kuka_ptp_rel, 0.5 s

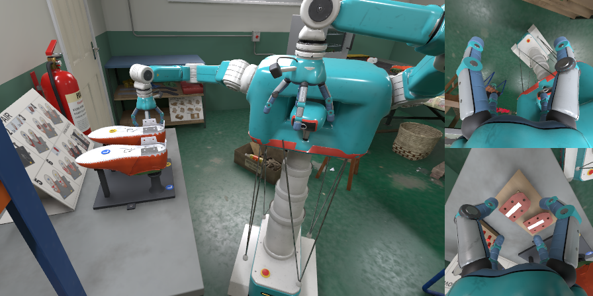R joints -58 58 63 114 -98 100 131, 89 -648 97, -1 -1 -100, 85 52 -2, 87, tips 0 -50 123, 50 0 123, 0 50 123, -50 0 123. L joints 121 23 -70 82 -61 97 -2, 350 -56 326, 0 0 -100, 0 -100 0, 126, tips 0 73 123, 73 0 123, 0 -73 123, -73 0 123. Torso joints 411. Base. Camera 906 -83 535, -83 -23 -51, -28 96 2

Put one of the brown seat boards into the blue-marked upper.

R: PTP_REL {A1 0.44, A2 -0.80, A3 -2.16, A4 -1.70, A5 -1.81, A6 -1.81, A7 -0.67}
R: GRIP(87.3)
